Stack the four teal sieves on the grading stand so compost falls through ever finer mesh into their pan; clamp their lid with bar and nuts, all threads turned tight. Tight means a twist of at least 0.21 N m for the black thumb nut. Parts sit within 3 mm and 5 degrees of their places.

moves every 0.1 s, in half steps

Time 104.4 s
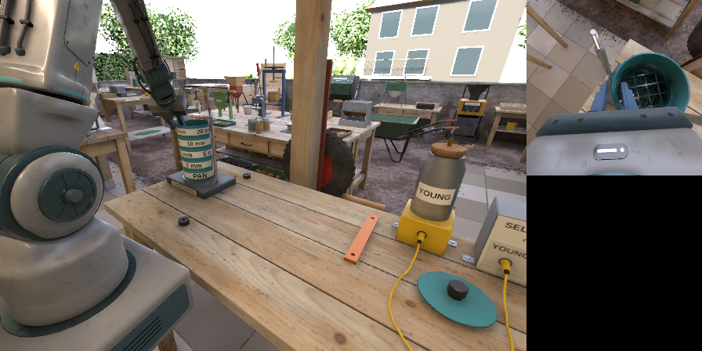C523 R423547467500582558600500499025e436448362

hold
R501496497
R501486490
R502470477500500500530
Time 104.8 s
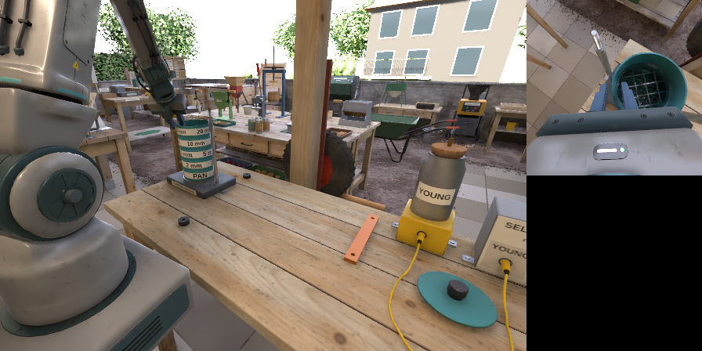C523 R423545465500581558600500500025e436447361

R507444457
R517430439500502500500e514468416
R547444429500514500500e504470411
R578472430500526500500
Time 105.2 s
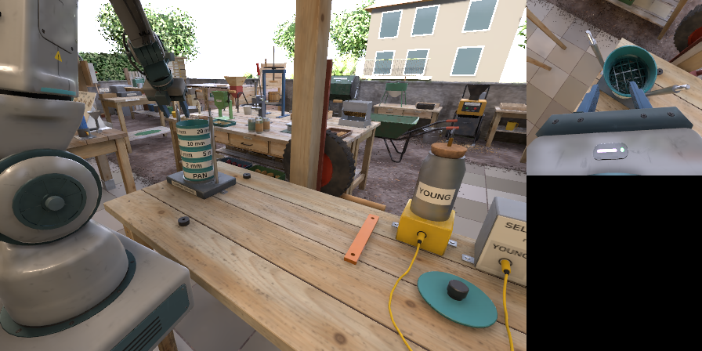C523 R430533453504581558600500493055e437441346

R594492431502530499500
R599498432502530499500
R603500430501532497500
R604500432499532498500
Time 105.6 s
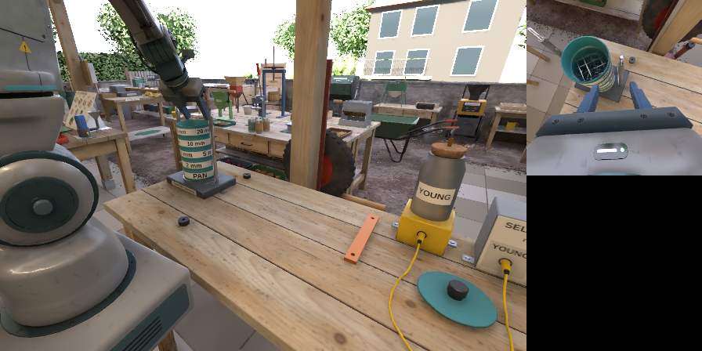C523 R448533440516581557596499474055e432438333

R601498431499530498500
R600498430502530499500
R601502429502532499500
R600504430501532497500
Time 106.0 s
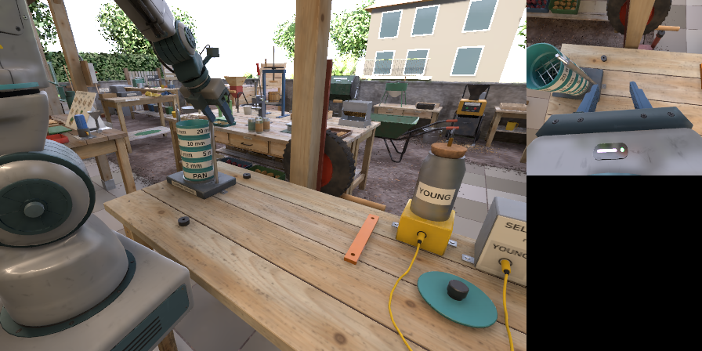C523 R472533424531580552587499450055e427437326

R600508430499530498500
R599510428499530498500
R599514428501532497500
R598518426501532497500
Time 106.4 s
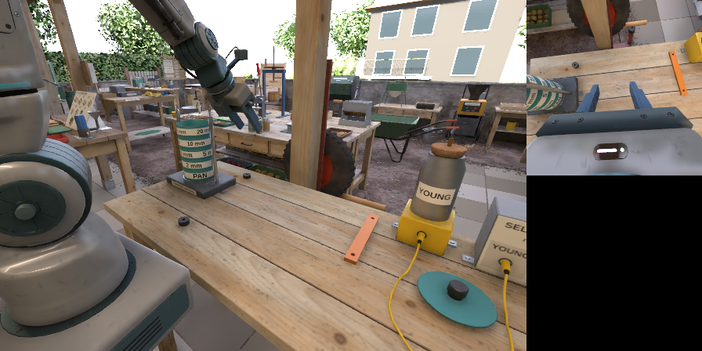C523 R492536409542579544574498432055e427437325

R595524426502532499500
R595526426502532499500
R592530425500532500500
R590534426500532500500
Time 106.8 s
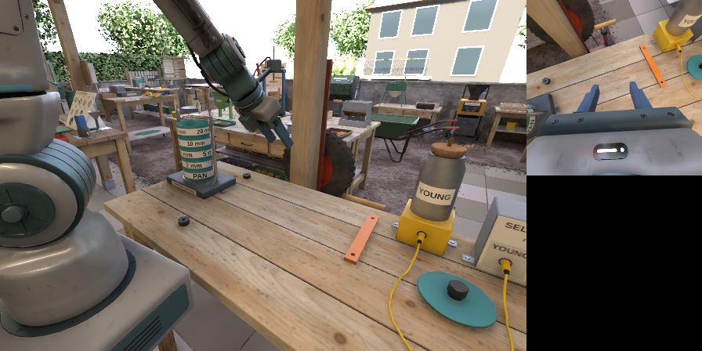C523 R509541396551579535559498419055e434438327

R588538426501532497500
R586542427501530497500
R584544428499530498500e569514510
R584548428500532500500
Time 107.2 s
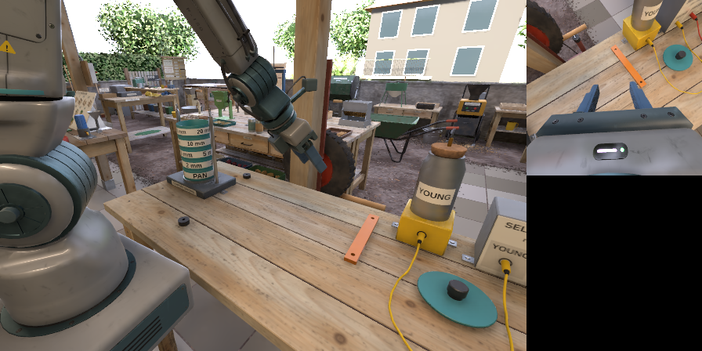C523 R529551379559578521537498407055e446440330

R585550425502532499500
R581550427501530497500
R580550428501530497500
R581550427501532497500
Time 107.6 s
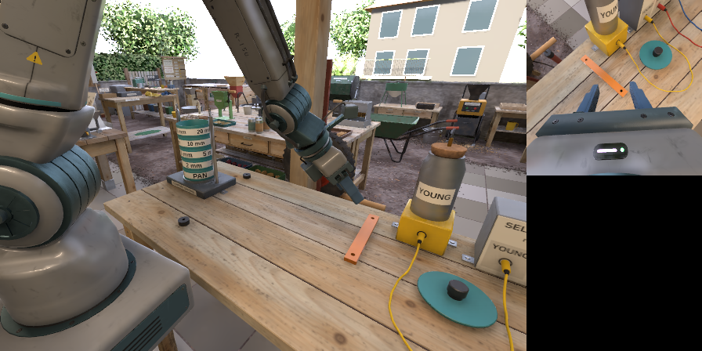C523 R547562364563577509515499401055e463445330

R580550426501532497500
R579550427501530497500
R579550427502530499500
R579552427502530499500
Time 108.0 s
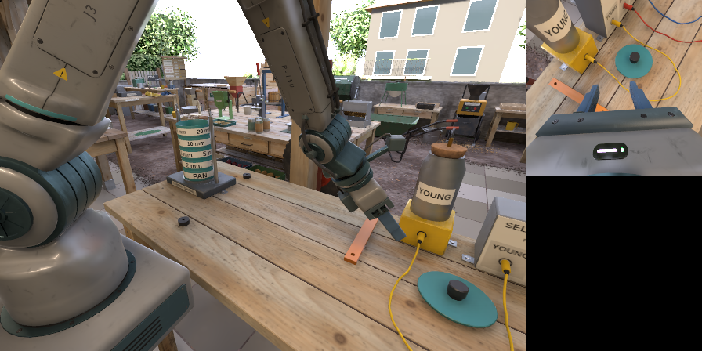C523 R562571350564577497496499400055e480454328

R578550430499530498500
R573546433499528498500
R556534451502522499500
R536522467502514499500
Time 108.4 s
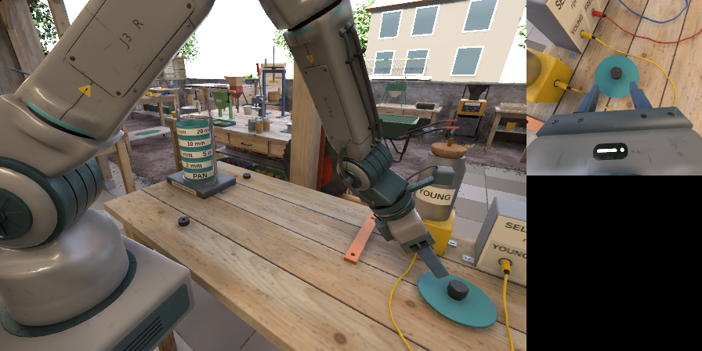C523 R576580337563577485476500403055e492464328

R516510485499508498500
R504504495
hold
hold
R506506498
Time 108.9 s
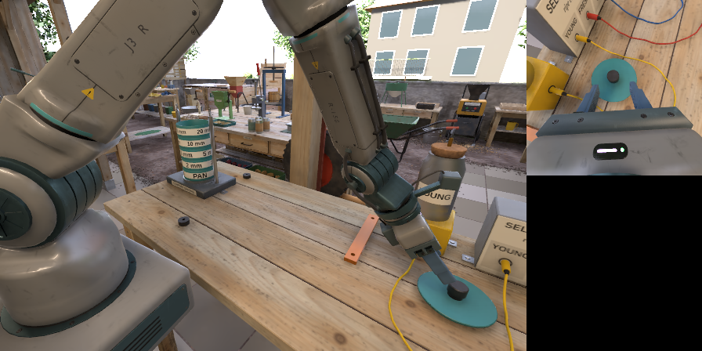C523 R579582335562576482473500404055e494466328

R515518497
R527534494
R535544491
R535544491
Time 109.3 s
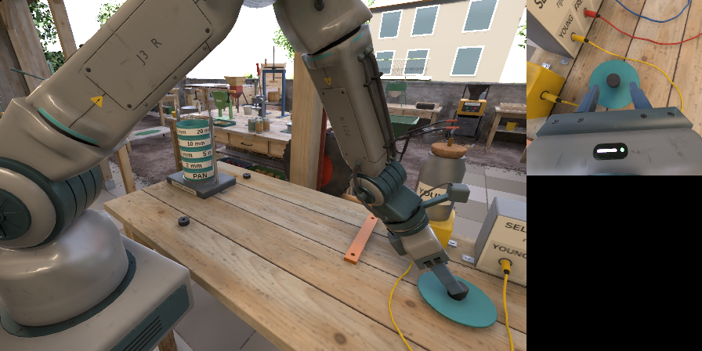C523 R584588334562576482473500404055e499472328

R529536493
R523528495502498499500
R517520496
R509510496
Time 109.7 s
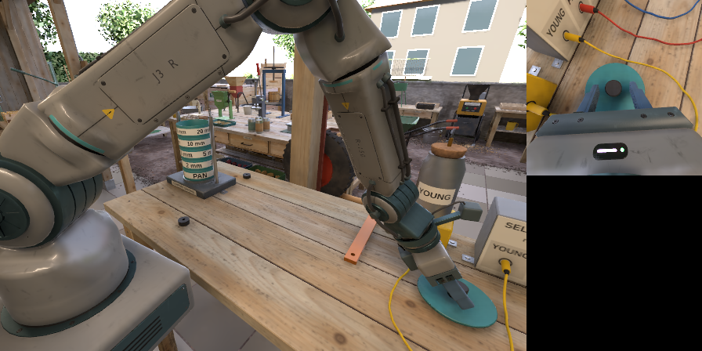C523 R589594332563576483473500404055e504478326

hold
R500500500
R500500500500500500460
R500500500500500500460
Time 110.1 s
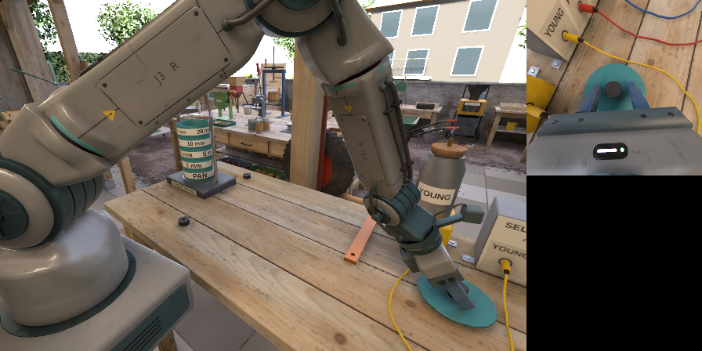C523 R589595332563576483474501404035e505478326

R500500500500500500465
hold
hold
hold
R501482502
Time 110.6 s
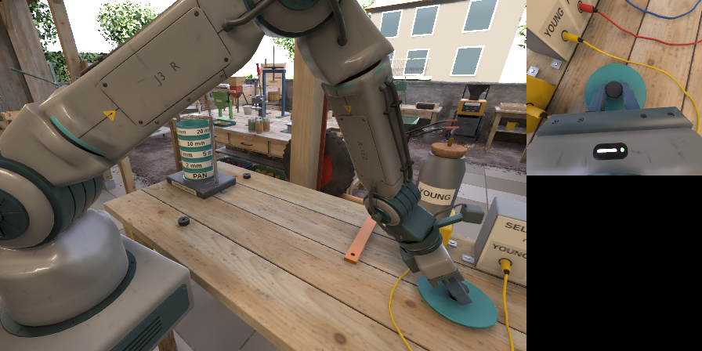C523 R589595332563576483474500404029e505478326

R496464505
R479442519500496500500
R456430536500490500500
R436434552500484500500
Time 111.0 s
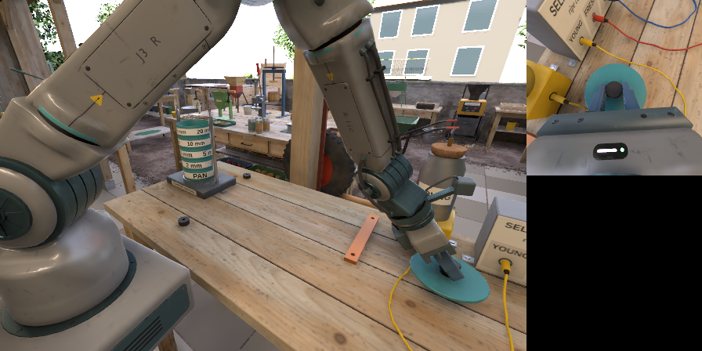C523 R583583337564576486478501402029e498470328

R422450563498482501500
R416460569498482501500
R416462572500480500500
R415460570500480500500
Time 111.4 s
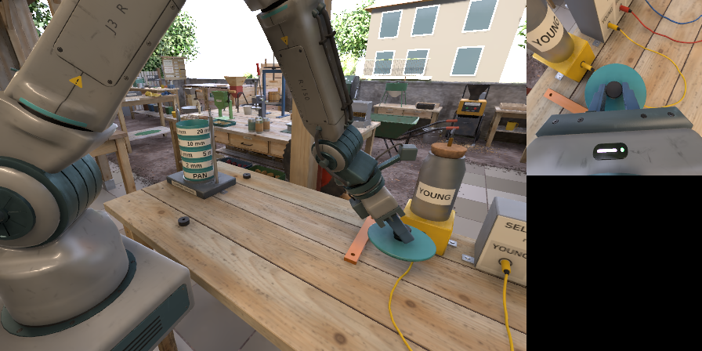C523 R566574352565576495492500400029e486458330

R415460568500480500500
R415460570501480502500
R416462572501480502500
R416460572500480500500e437466506
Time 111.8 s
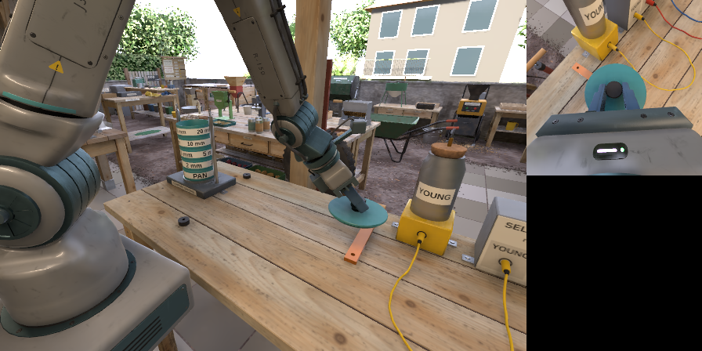C523 R550566364565576503505500400029e472450332

R415460570500480500500
R416460569500480500500
R415460570500480500500
R415460570500482500500
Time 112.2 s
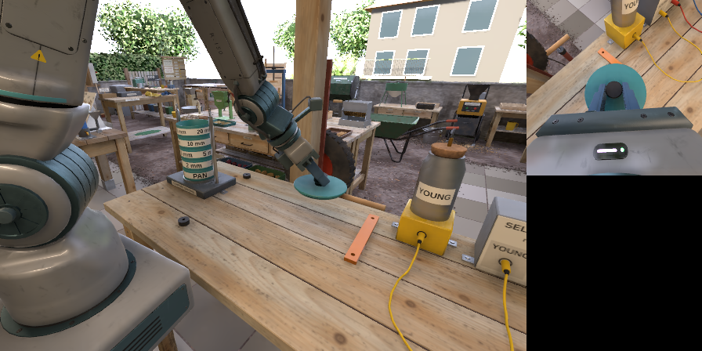C523 R530557381564576513521500402029e458444334

R415460570501480502500
R415460570501480502500
R415460570500480500500
R415460570500480500500
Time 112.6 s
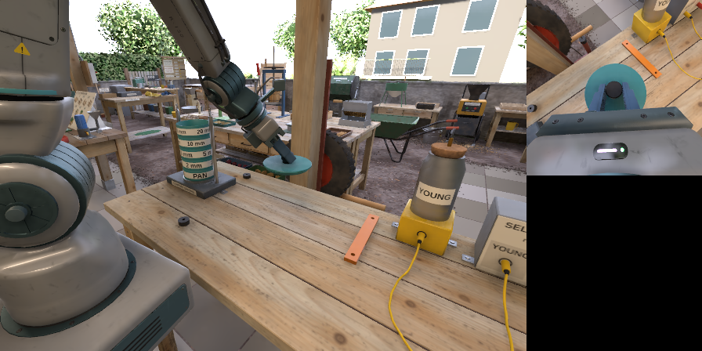C523 R514550393561576521533500405029e445440333

R415458570500480500500
R415458570500480500500
R415460570500480500500
R415460570501480502500
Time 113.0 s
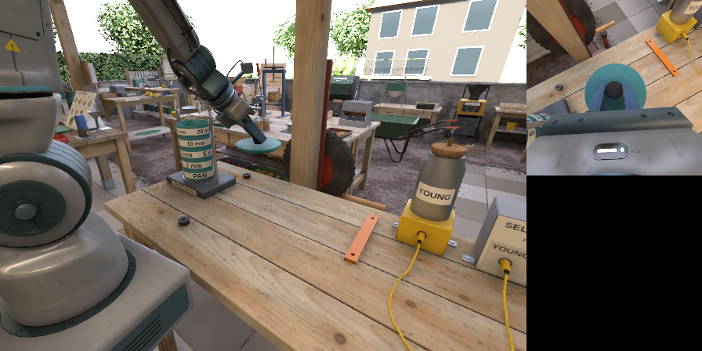C523 R494540410557576530547499412029e435438331

R414460569501480502500
R410462567500480500500
R407464563500480500500
R401470558500480500500
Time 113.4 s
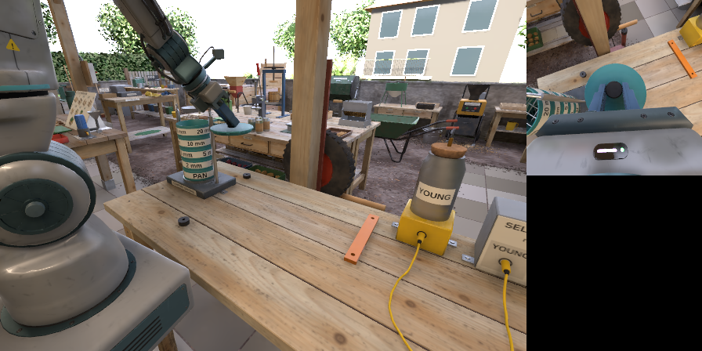C523 R475533423552576538559500420029e430438330

R396476549501478502500
R391484538501478502500
R388490530500480500500
R385496525500480500500
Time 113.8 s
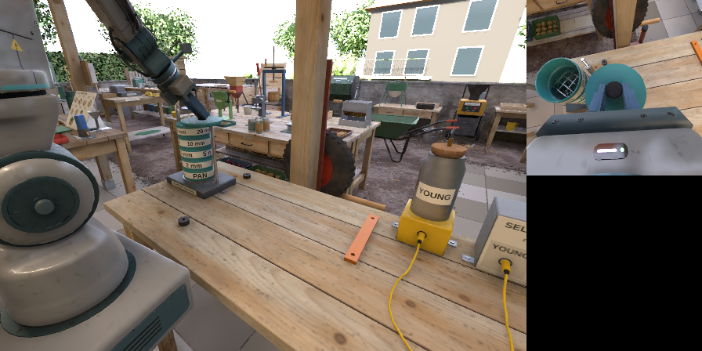C523 R452530431546576546571500429029e427438330

R388500530500478500500
R406500550501476502500
R429500578500476500500e548512566
R466502601500476500500e567522588
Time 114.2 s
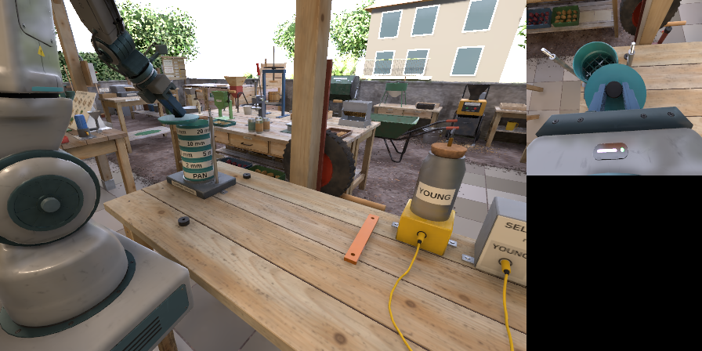C523 R434530443538576553582499442029e431439338

R496502610501478502500
R513504599501482502500
R519508581502486499500
R521512558502488499500
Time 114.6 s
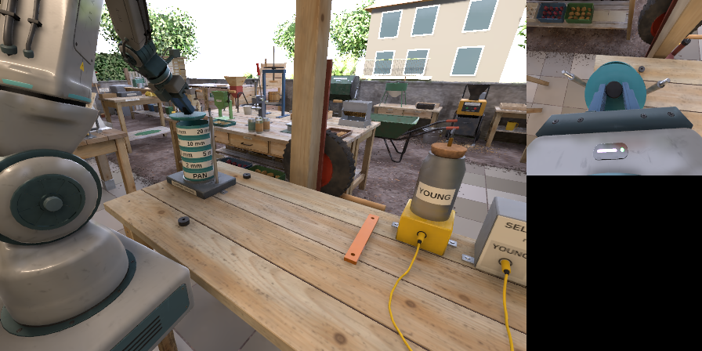C523 R436531463531576557588500453029e444445355

R521512536502492499500
R514506517
R503502505500498500500
R500500500
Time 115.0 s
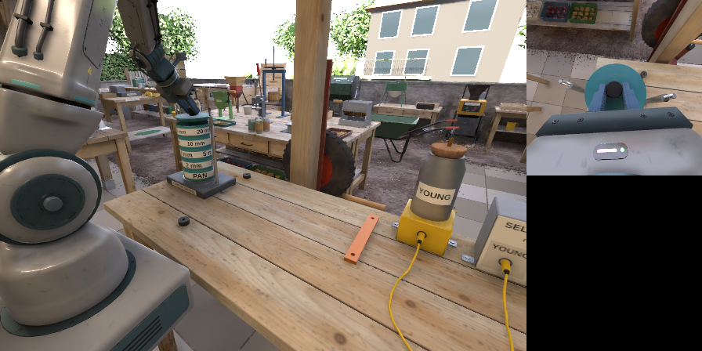C523 R438532466529576558590500455029e447448358

hold
R502500499
R502506499
R502514499
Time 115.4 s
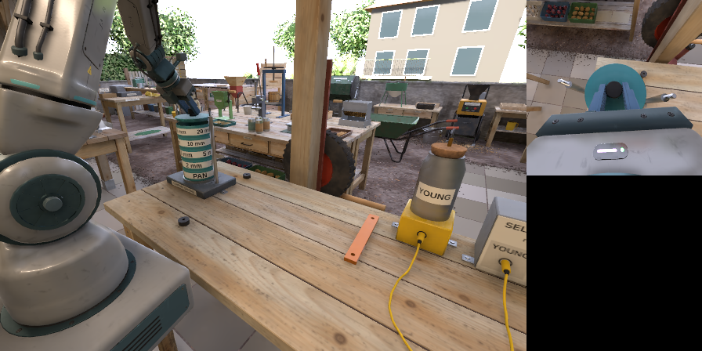C523 R438533466529576558590500455029e447448358

R500518500
R500516500
R500516500
R499514498
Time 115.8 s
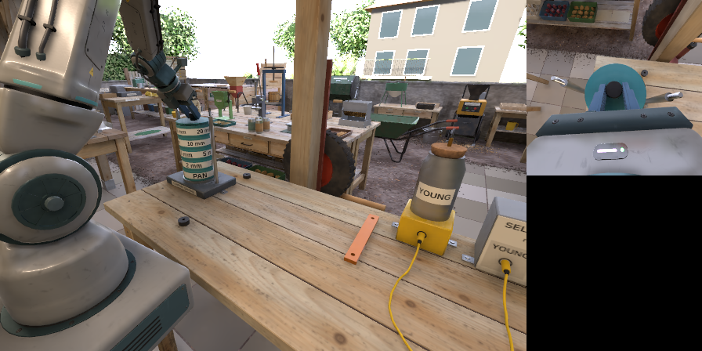C523 R438537466529576558590500455029e447449360

hold
R502502499
hold
hold
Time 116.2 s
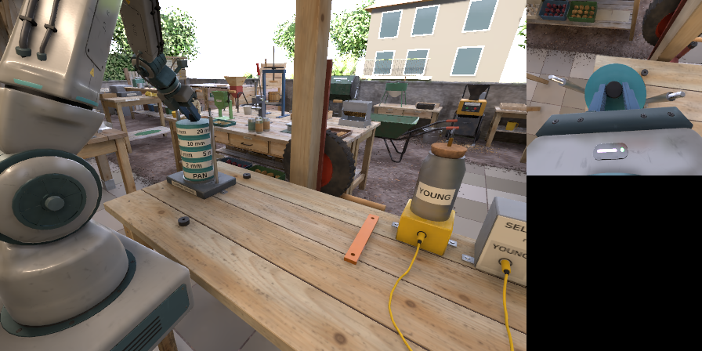C523 R439538466529576558590500455029e447449361

R500500500500500500521
hold
hold
hold
R499498498
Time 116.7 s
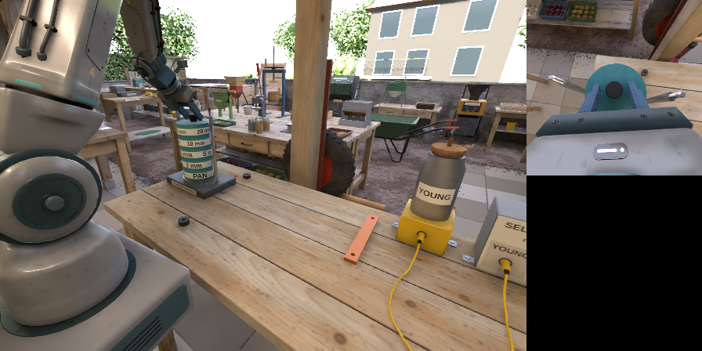C523 R438538466529576558590500455050e447449361

R496488491
R491474479
R486452461
R489436447
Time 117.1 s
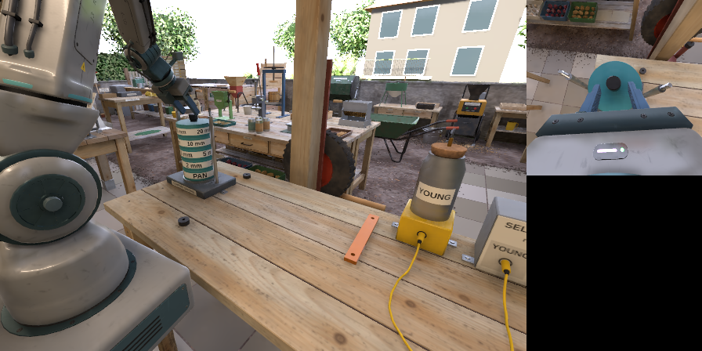C523 R437531461529576558590500455050e444446355

R524444441500510500500
R565464443500520500500
R593484448500524500500
R602492452500524500500
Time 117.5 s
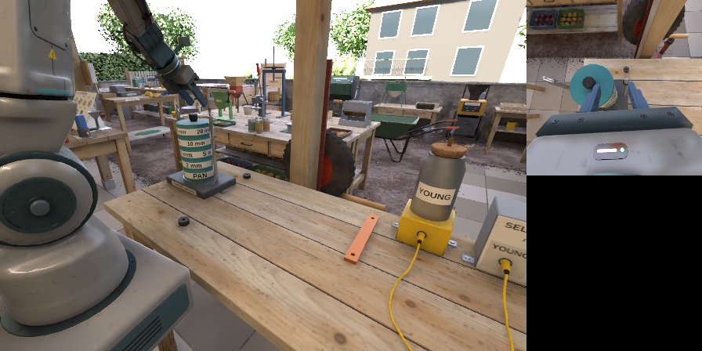C523 R450524449536576554583500444050e438440340

R603494454500524500500
R603494454500526500500
R603494454500526500500
R603494454500524500500
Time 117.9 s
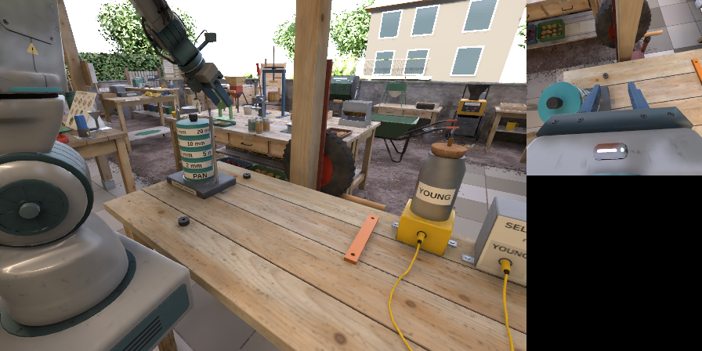C523 R472523439545576547571500430050e435439334

R604496451500524500500
R602496452499524498500
R599494454499524498500
R592494458500524500500
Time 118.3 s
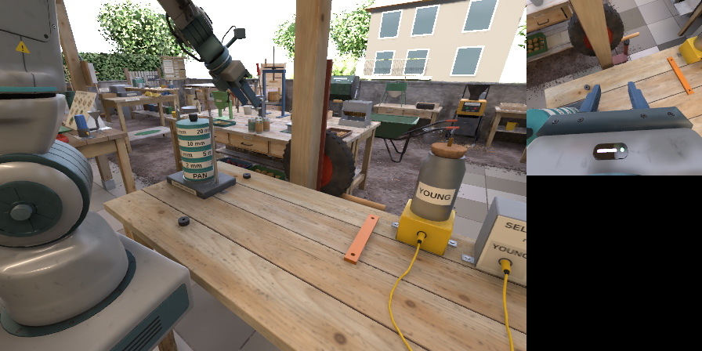C523 R493522429552576538558500419050e436439333

R572496467500518500500
R545498478500512500500
R521498488
hold
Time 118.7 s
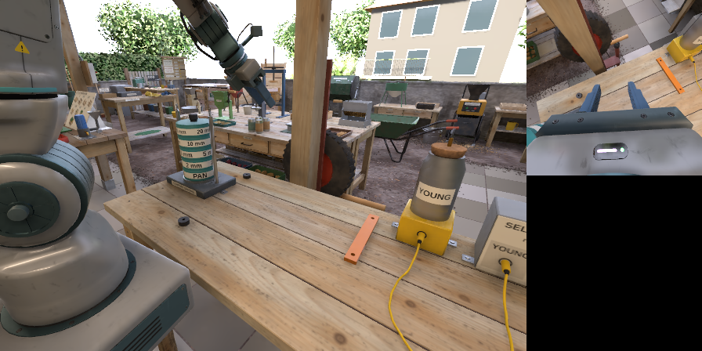C523 R501521425555576534552501415050e438439332

hold
hold
R500500500499500498500
R507500500498496497500
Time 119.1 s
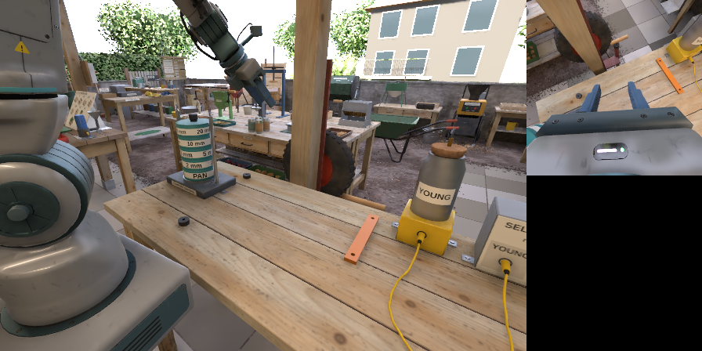C523 R501521425555576534552500415050e438439332

R520500501495492492500
R536500500491486487500
R549500499485478481500
R561500498480472477500
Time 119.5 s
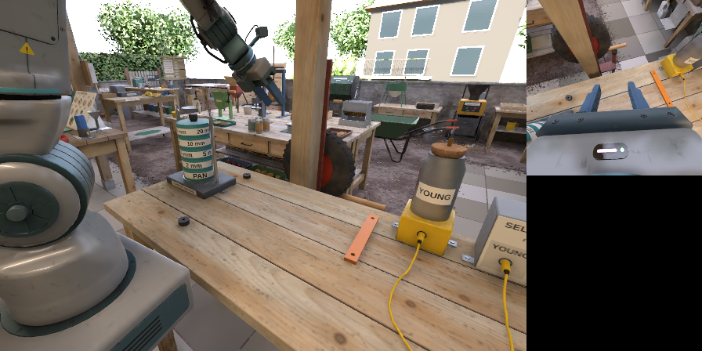C523 R508521426558573535560490421050e441439333

R573502498474466472500
R583506496468460466500
R592510490461456463500e534512519
R597514487456452459500e534514523
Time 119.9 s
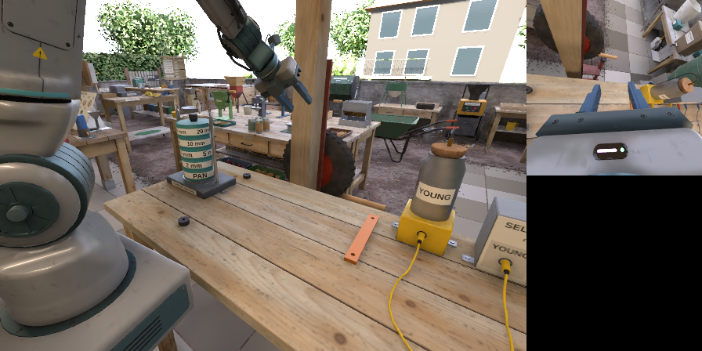C523 R525522424565567536573459446050e449441336

R598520486447446456500e538516525
R601528479439440454500e544518526
R601536472430436452500e545520528
R595544466423432452500e544522531
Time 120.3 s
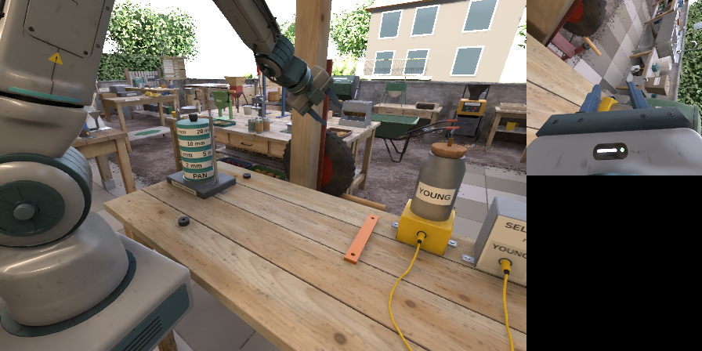C523 R548529419570561537561422513050e457445342

R591552460416430452500e543526532
R585560451409428457500e542530535
R579568441403424458500e540532536
R570572432399422463500e539532537
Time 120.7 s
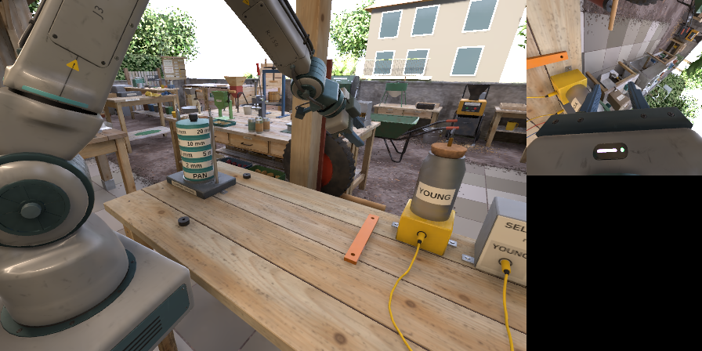C523 R564540411570562534519437575050e466451349

R562576426396420470500
R553584420396418480500
R537594425405418498500
R513594444427432517500
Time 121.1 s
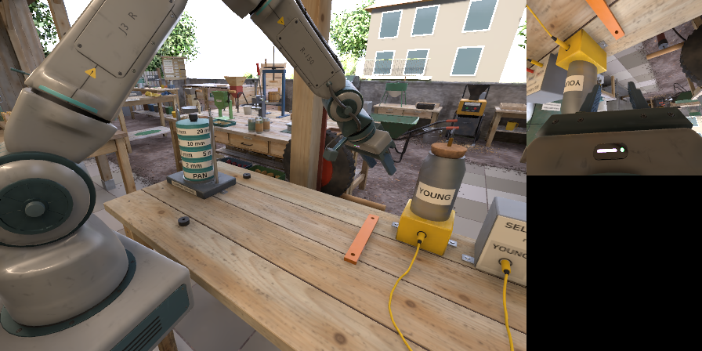C523 R575561394559578523454509588050e475459357

R493582464452452532500
R479568475468468538500
R474556479476476540500e532540520
R472548475479480538500e530538516
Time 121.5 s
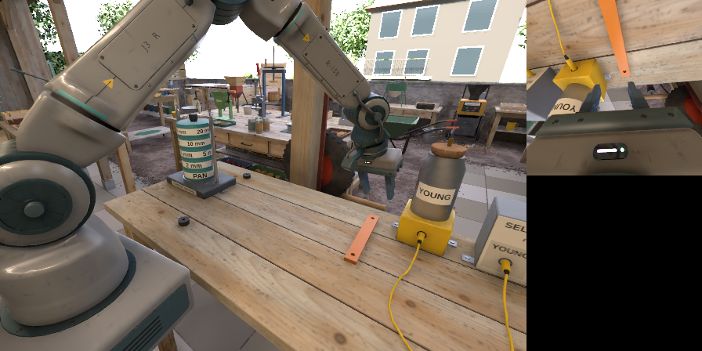C523 R571574388531594514431512572050e483468361

R472540475481482534500e528534513
R474532474484484530500e524530508
R476524475486486526500e523528506
R480518477488490522500
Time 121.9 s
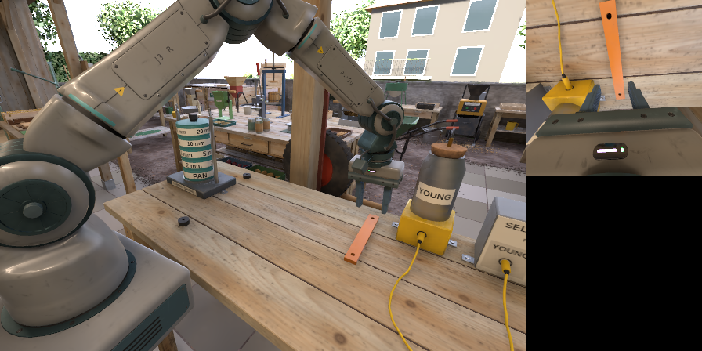C523 R567581383512599506423505563050e488475363

R483512482490492518500
R486510485493494514500
R492506491495496511500
R495502496
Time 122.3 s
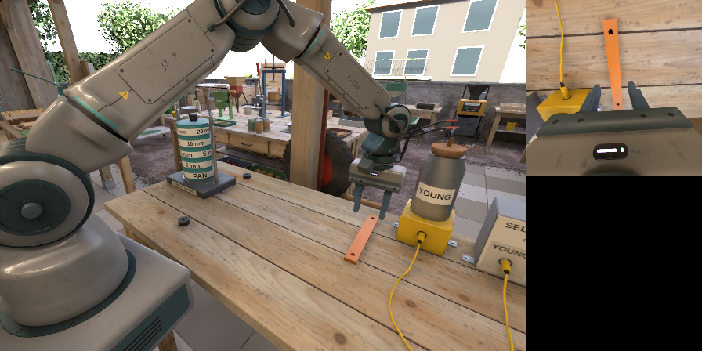C523 R564583380500600500419500559050e491478364

hold
R499500498
hold
hold
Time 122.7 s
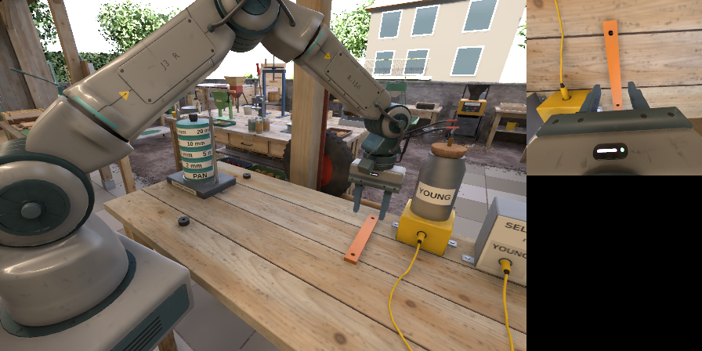C523 R564583380500600500419500559050e491478364

R500510500
R498524501500498500500
R498544501
R498558501
